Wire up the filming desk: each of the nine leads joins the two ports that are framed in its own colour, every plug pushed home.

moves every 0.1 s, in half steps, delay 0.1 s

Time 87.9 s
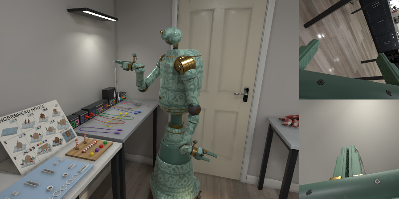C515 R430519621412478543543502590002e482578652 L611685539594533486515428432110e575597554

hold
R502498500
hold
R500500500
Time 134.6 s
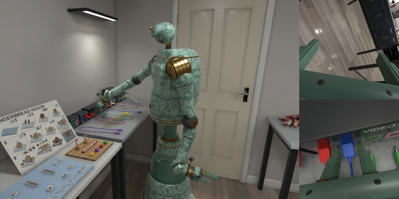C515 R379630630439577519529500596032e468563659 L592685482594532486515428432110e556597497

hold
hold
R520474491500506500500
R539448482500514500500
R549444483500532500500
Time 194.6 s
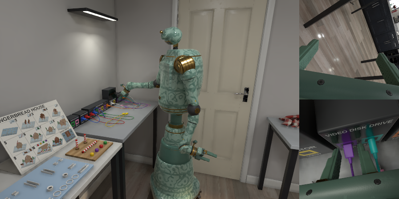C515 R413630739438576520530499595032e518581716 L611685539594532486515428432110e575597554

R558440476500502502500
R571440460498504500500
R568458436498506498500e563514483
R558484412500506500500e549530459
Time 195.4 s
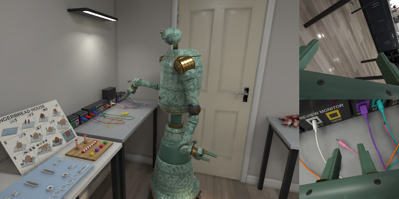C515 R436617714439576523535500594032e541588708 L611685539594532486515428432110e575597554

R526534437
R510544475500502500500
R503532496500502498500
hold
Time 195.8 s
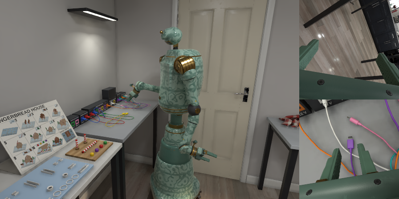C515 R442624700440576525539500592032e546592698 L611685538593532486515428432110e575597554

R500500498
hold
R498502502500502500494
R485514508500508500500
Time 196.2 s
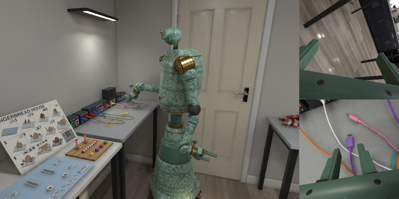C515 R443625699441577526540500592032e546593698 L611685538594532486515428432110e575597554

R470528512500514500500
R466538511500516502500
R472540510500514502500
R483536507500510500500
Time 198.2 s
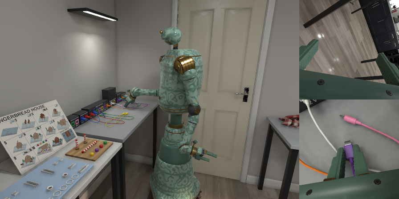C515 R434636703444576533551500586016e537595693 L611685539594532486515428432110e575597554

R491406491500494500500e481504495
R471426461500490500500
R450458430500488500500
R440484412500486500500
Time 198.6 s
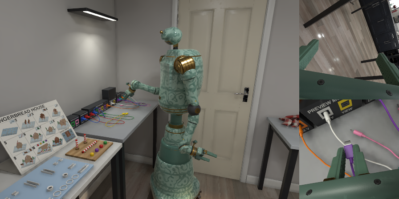C515 R432618699443576530547501588016e532596691 L611685539593532486515428432110e575597554

R437500408500486500500
R437506408500486500500
R436512413500486500500e442496459
R438534432500486500500
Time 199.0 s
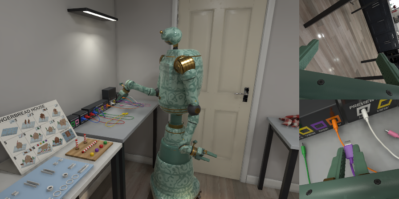C515 R418617680441577525539500592016e518597683 L611685538594532486515428432110e575597554

R438554456498488502500
R443554487498492502500
R450542509500494500500
R459524514
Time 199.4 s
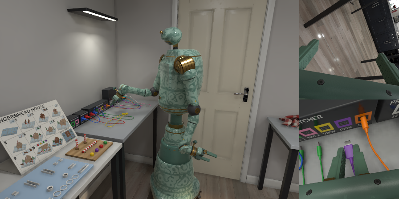C515 R405627670439577520531500595016e507594680 L611685538594532486515428432110e575597554

R472508512
R485502506
R495500503
hold
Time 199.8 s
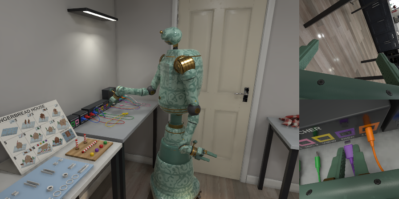C515 R398630672439577519530500596016e501591681 L611685538594532486515428432110e575597554

hold
hold
R494498501500502500500
R488496500498504500500
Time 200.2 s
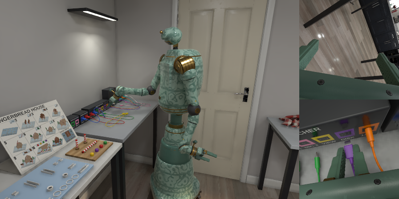C515 R398630672439577519530500595016e501591681 L611685538594532486515428432110e575597554

R488496500498504500500
R490498502
R489500504
R489500504
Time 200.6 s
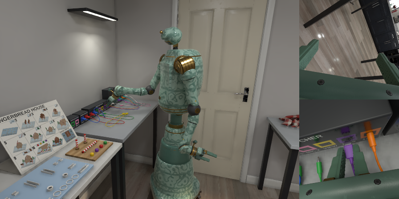C515 R395629673439577520532500595016e499590680 L611685538594532486515428432110e575597554

R490498502
R489498504
R490498502
R491498503
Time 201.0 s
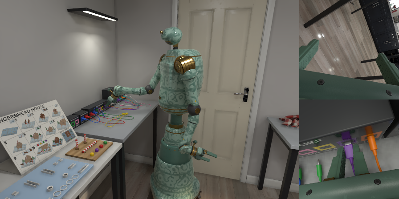C515 R393630673440578520532500595016e497589680 L611685538593533486515428432110e575597554

hold
R493498503
R491498503
R485498506
R479498507
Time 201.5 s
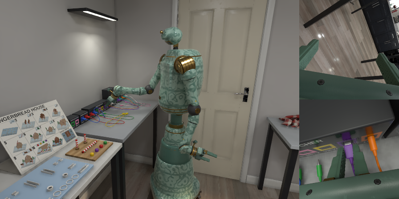C515 R393630673440578520532500595016e496589680 L611685538593533486515428432110e575597554

R476498509
R479498507
hold
R483498507
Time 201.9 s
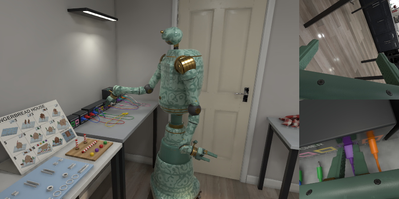C515 R392630673441579520532500595016e494588680 L611685538593533486515428432110e575597554

R491498505
R502498502
R504498501
hold
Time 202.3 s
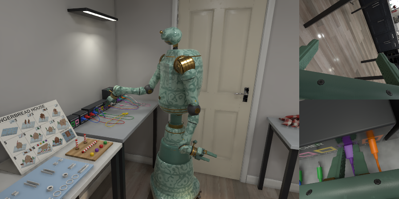C515 R392630673440577520531500595016e495589680 L611685539594532486515428432110e575597554

hold
R502498500500500500500
hold
R502498500
hold
R502498500500500500516
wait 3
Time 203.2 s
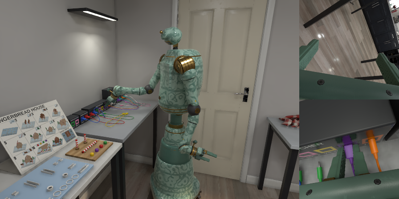C515 R392630673439577519531501595016e496589680 L611685538594532486514428432110e575597554

hold
hold
hold
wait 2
R519476497500498500489
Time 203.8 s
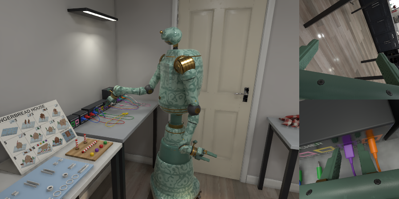C515 R392629674439577520531501595032e496589680 L611685538594532486515428432110e575597554

R538452490498494498500
R557444474497480493500
R563448455498464488500
R558466426498456484500
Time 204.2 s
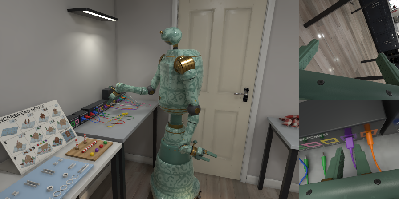C515 R400621670440578514525501597021e501591682 L611685538594532486515428432110e575597554

R546486400500454484500e504506476
R537496386500456484500
R532500383500460484500
R532502383502460486500
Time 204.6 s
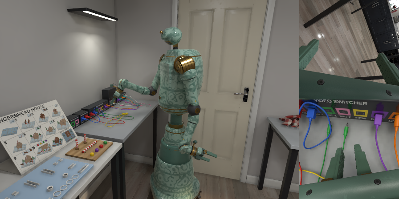C515 R410617651448585496492500600021e503593679 L611685539594532486515428432110e575597554

R532504385502462486500e481496449
R532504385504462486500e481494440
R530502383504462488500e476488442
R529502387506462489500e474484442
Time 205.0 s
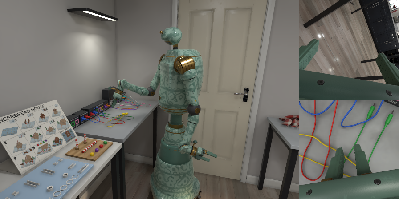C515 R417618626460590484464500593021e499592668 L611685538594532486515428432110e575597554

R531504389506462489500e475480440
R531504389508462489500e473476437
R530506393508460489500e471470437
R526514407510456489500e470466443
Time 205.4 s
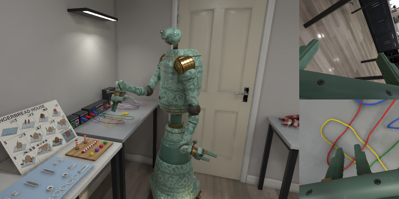C515 R424619601473594480438500579021e493587655 L611685538594532486515428432110e575597554

R524522423512454490500e471462449
R515532456509462491500e477472468
R506534487507474495500
R500522502502488498500
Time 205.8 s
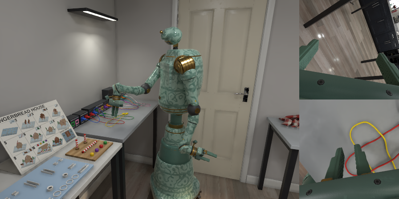C515 R429624584487597482417500555021e487580644 L611685538594532486515428432110e575597554

R500506502500496500500
hold
R500500500
R498504500500500500492
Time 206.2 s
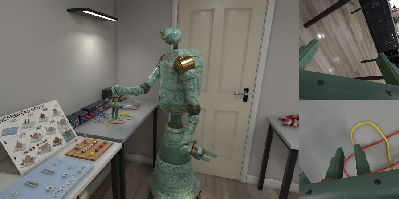C515 R429627584489598482413500550021e486579644 L611685538594532486515428432110e575597554

R491520495e488490502
R485536490e478480499
R483544489
R485544490498502500500
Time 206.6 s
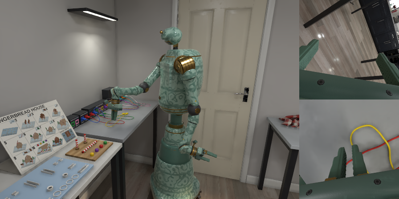C515 R427631583490598483413500550013e484577644 L611685539594532486515428432110e575597554

R491536491
R495528493
R498520498
R500514502
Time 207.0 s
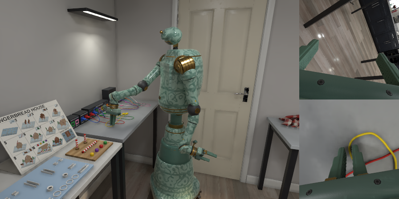C515 R425640581490598482414500551013e482573640 L611685538594532486515428432110e575597554

hold
hold
hold
R500502500500500500487
hold
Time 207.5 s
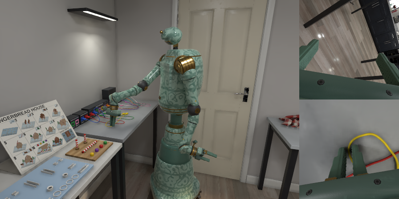C515 R424641581489598482414500551013e482573640 L611685538594532486515428432110e575597554

hold
hold
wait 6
R501468508498500500500e498512526
R501436522496502501500e500526551
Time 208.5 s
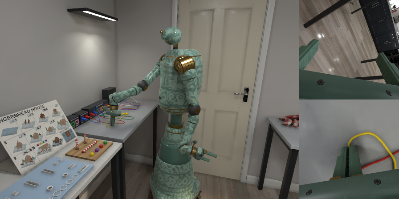C515 R424641581489598482414500551002e482573639 L611685538594532486515428432110e575597554

R506418552491502503500e511540574
R513410573487502504500
R515404577487502504500
R512400569487502504500
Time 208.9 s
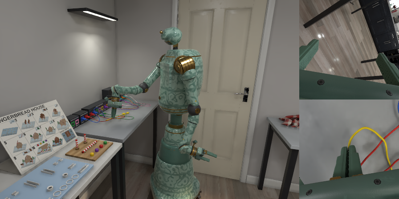C515 R426625591486596476415501552002e484581655 L611685539594532486515428432110e575597554

R507390550487502504500
R505380533490502502500e482486524
R504376517492502501500e467470507
R501374506494500501500e453456505
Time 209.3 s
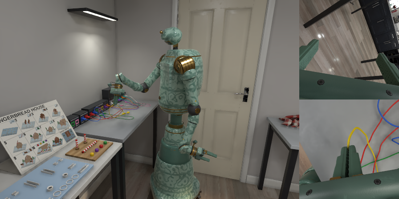C515 R428601602482593467415503553002e484582666 L611685539594532486515428432110e575597554

R499372504494500501500e442442509
R500374502492500501500e439430517
R500372502492500501500e432410532
R500374502494500501500e436400535
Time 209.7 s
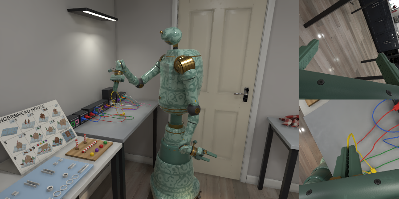C515 R428574603481590462416505554002e472570668 L611685538594532486514428432110e575597554

R500386502494502499500
R502400500494502499500
R502412500494500501500
R500422502494500501500
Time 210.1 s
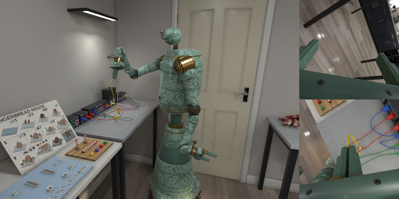C515 R428549603480588458416507554002e461550674 L611685538594532486514428432110e575597554

R500428502
R500434500496500501500e486450496
R500442500e491460495
R500448500
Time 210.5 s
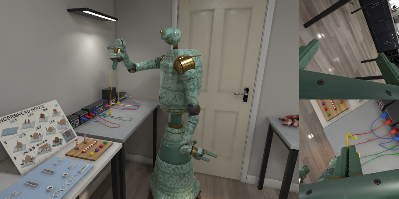C515 R428533603479587455416508554002e457537674 L611685538594532486515428432110e575597554

R500454500498500500500
R500464500
R500478500498500502500
hold
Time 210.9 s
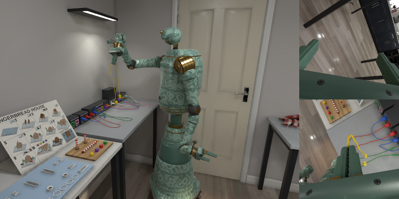C515 R428523603480586454416509554002e456529674 L611685539594532486515428432110e575597554

hold
hold
hold
hold
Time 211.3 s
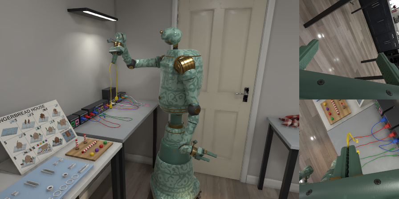C515 R428522603479586453416509554002e456529674 L611685538594532486515428432110e575597554

hold
hold
hold
hold
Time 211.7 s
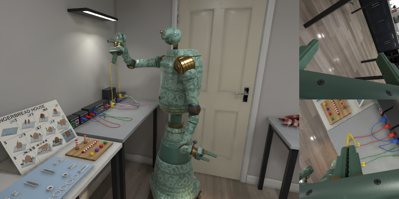C515 R428522603479586453416509554002e456529674 L611685538594532486515428432110e575597554

hold
hold
hold
hold
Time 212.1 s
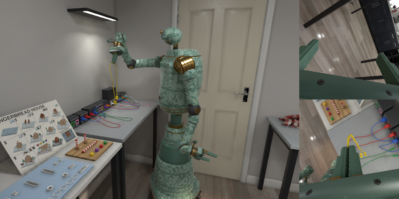C515 R428522603479586453416509554002e456529674 L611685538594532486515428432110e575597554

hold
hold
hold
hold
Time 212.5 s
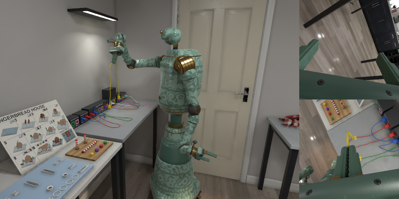C515 R428522603479586453416509554002e456529674 L611685538594532486515428432110e575597554

hold
hold
hold
hold
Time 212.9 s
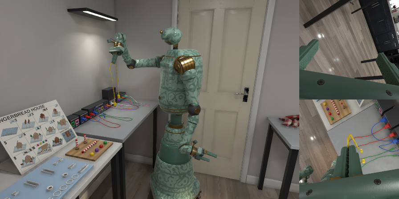C515 R428522603479586453416509554002e456529674 L611685538594532486515428432110e575597554

hold
hold
hold
hold
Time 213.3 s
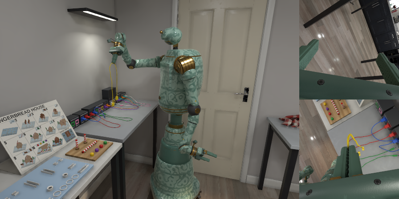C515 R428522603479586453416509554002e456529674 L611685538594532486515428432110e575597554

hold
hold
hold
hold
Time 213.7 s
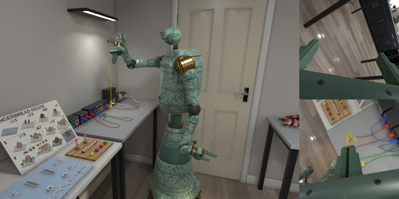C515 R428522603479586453416509554002e456529674 L611685538594532486515428432110e575597554

hold
hold
hold
hold
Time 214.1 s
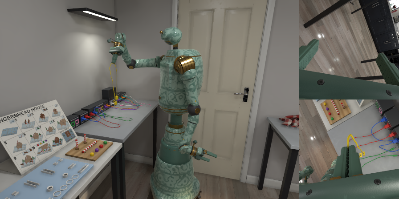C515 R428522603479586453416509554002e456529674 L611685538594532486515428432110e575597554

hold
hold
hold
hold
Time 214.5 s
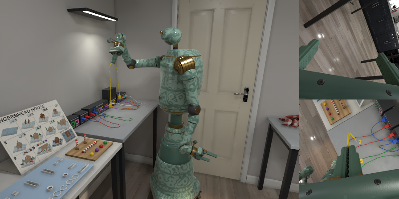C515 R428522603479586453416509554002e456529674 L611685538594532486515428432110e575597554

hold
hold
hold
hold
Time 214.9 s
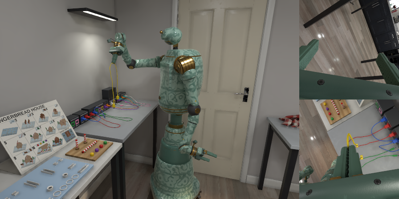C515 R428522603479586453416509554002e456529674 L611685538594532486515428432110e575597554

hold
hold
hold
hold
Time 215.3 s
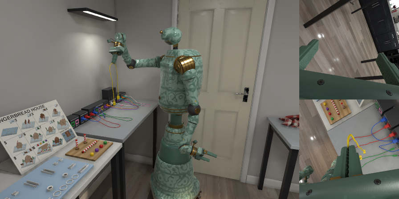C515 R428522603479586453416509554002e456529674 L611685538594532486515428432110e575597554

hold
hold
hold
hold
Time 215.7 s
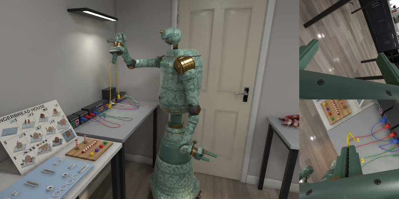C515 R428522603479586453416509554002e456529674 L611685538594532486515428432110e575597554

hold
hold
hold
hold
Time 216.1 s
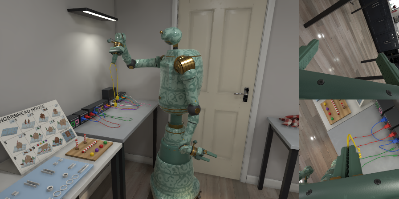C515 R428522603479586453416509554002e456529674 L611685538594532486515428432110e575597554

hold
hold
hold
hold
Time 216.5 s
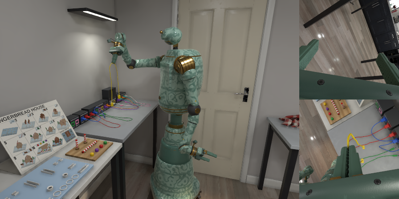C515 R428522603479586453416509554002e456529674 L611685538594532486515428432110e575597554

hold
hold
hold
hold
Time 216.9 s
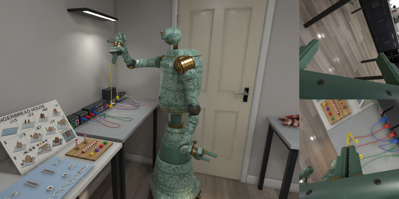C515 R428522603479586453416509554002e456529674 L611685538594532486515428432110e575597554

hold
hold
hold
hold
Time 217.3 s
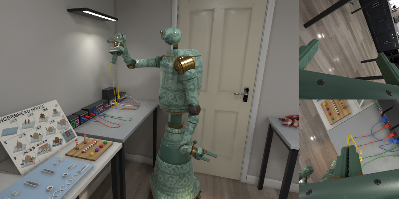C515 R428522603479586453416509554002e456529674 L611685538594532486515428432110e575597554

hold
hold
hold
hold
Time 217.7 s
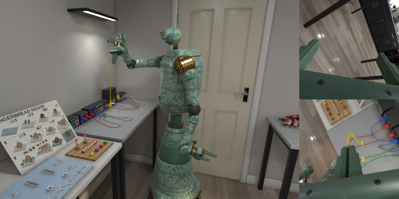C515 R428522603479586453416509554002e456529674 L611685538594532486515428432110e575597554

hold
hold
hold
hold
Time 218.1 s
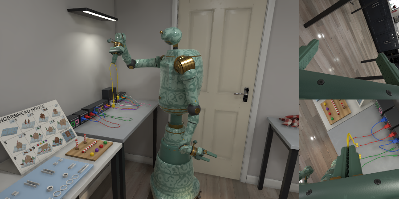C515 R428522603479586453416509554002e456529674 L611685538594532486515428432110e575597554

R502500529500508500500
R501502561502518500500
R498504591502524500500
R496508607504528501500e521500586
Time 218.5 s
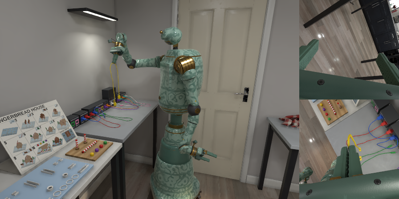C515 R428522609475586455420508559002e456529681 L611685538594532486515428432110e575597554

R493514610506532499500
R491520610507532497500
R491526612507532495500
R489528610507532493500
